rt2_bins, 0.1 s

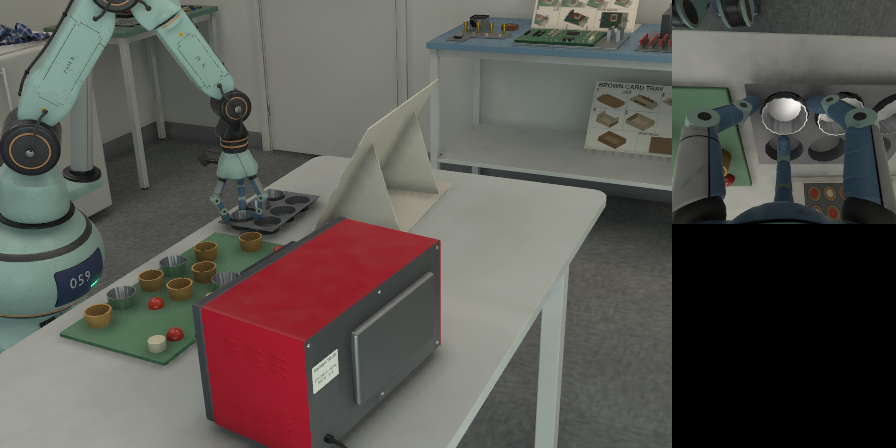R 286 266 785, 0 0 -100, 51 86 0, 61, tips 0 -39 147, 33 19 146, -34 19 146. Base. Camera 1295 -1247 1520, -42 82 -40, 90 43 -5

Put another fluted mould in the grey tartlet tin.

0 129 127 134 128 128 128 142 128 127 128 129 129 128 127 129 128 128 128 128
